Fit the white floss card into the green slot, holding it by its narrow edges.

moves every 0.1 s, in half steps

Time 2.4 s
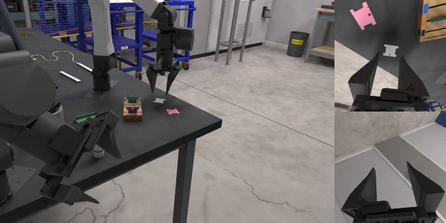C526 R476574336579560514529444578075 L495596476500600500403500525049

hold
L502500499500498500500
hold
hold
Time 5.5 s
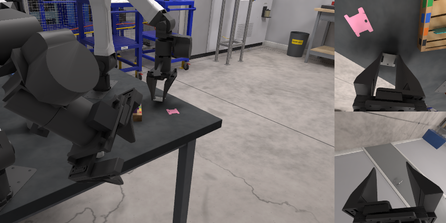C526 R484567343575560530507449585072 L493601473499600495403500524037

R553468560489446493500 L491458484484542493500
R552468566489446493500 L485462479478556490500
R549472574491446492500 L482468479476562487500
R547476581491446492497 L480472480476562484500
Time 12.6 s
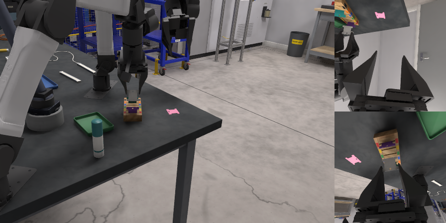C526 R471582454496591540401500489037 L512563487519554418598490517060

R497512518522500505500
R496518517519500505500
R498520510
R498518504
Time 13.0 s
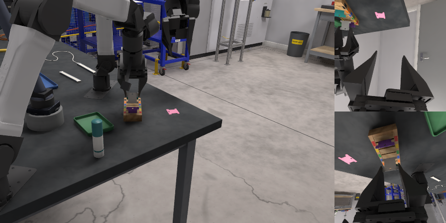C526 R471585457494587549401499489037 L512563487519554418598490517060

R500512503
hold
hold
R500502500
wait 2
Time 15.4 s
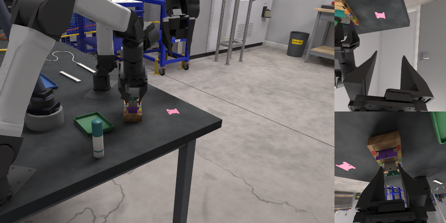C526 R471592457494586551401499489037 L512563487519554418598490517060

R501508502
R501506502
hold
hold
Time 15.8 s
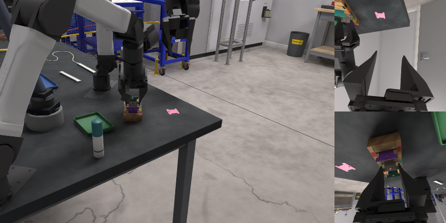C526 R471592457494586551401499489037 L512563487519554418598490517060

R498504501500500500516
hold
R501504502
hold
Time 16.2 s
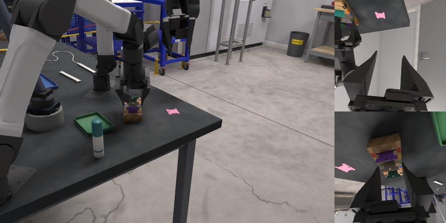C526 R471593457494586550401499489053 L512563487519554418598490517060

R501500502502500499500
R501492502
R498482501
R502456499
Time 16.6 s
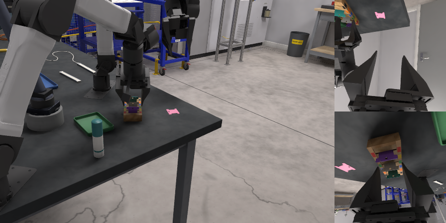C526 R471591457494586551401499489053 L512563487519554418598490517060

R502426493
R501402489
R501396483
R500418484
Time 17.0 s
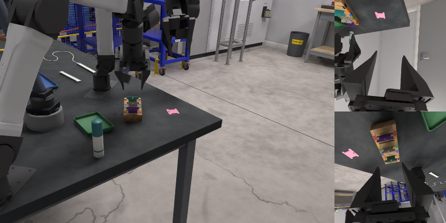C526 R472575455494586551401500489053 L512563487519554418598490517060

R499456490
hold
hold
hold
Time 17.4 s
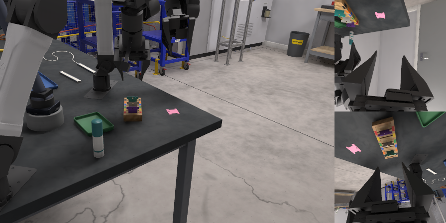C526 R471570454494586551401499489053 L512563487519554418598490517060

hold
hold
hold
hold
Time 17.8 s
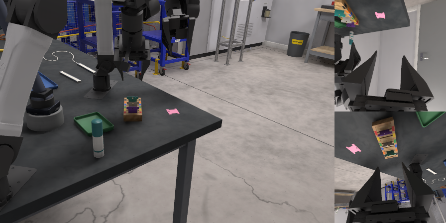C526 R471570454494586551401499489053 L512563487519554418598490517060

hold
hold
hold
hold
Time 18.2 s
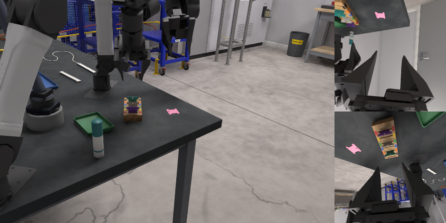C526 R471570454494586551401499489053 L512563487519554418598490517060

done
